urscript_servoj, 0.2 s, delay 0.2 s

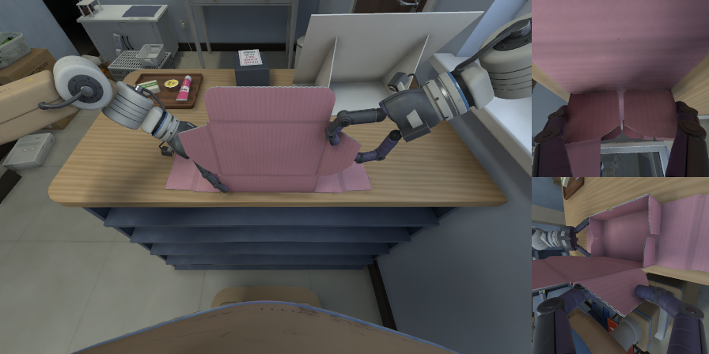R joints 112 55 -95 122 -49 22 -95, 363 -133 1020, 8 67 -74, -2 -74 -67, 36, tips 0 -26 129, 0 27 131. L joints 80 37 -80 88 -58 17 -37, 444 100 889, 1 -69 -73, 100 1 1, 126, tips 0 83 141, 0 -80 143. Torso joints 451. Base. Head 0 54. Camera 98 0 1310, 58 0 -82, 0 -100 0
servoj([1.9502, 0.9583, -1.6654, 2.1375, -0.8515, 0.3867, -1.6663]) # right
rq_move(181) # right
set_thumb([0.000, -0.026, 0.129]) # right
set_index([0.000, 0.027, 0.131]) # right
servoj([1.3934, 0.6453, -1.3990, 1.5431, -1.0092, 0.2980, -0.6418]) # left
rq_move(0) # left
set_thumb([0.000, 0.083, 0.141]) # left
set_index([0.000, -0.080, 0.143]) # left
set_torso([0.451])
set_base([0.000, 0.000, 0.0000])
set_head([-0.0007, 0.9507])

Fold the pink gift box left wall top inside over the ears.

servoj([1.9362, 0.9518, -1.6297, 2.1860, -0.8586, 0.3573, -1.3405]) # right
rq_move(183) # right
set_thumb([0.000, -0.026, 0.130]) # right
set_index([0.000, 0.026, 0.131]) # right
servoj([1.3867, 0.6450, -1.4018, 1.5434, -1.0060, 0.2917, -0.6404]) # left
set_thumb([0.000, 0.065, 0.148]) # left
set_index([0.000, -0.048, 0.152]) # left
